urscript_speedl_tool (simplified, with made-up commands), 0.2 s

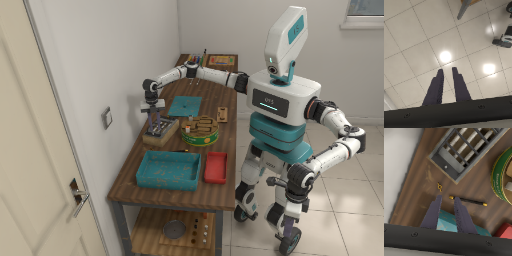R -234 865 1344, 0 100 0, 98 0 18, 30. L 311 866 654, 0 100 0, 39 0 92, 21. Base. Camera 1025, -2 54 84, 100 3 0

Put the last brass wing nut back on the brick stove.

right: speedl(in_tool([0.005, -0.043, 0.035, 0.00, 0.00, -0.61]), a=5)
right: rq_move(195)
left: speedl(in_tool([0.000, 0.000, 0.000, 0.00, 0.00, 0.00]), a=5)
left: rq_move(213)
set_base([0.000, 0.000, 0.00])
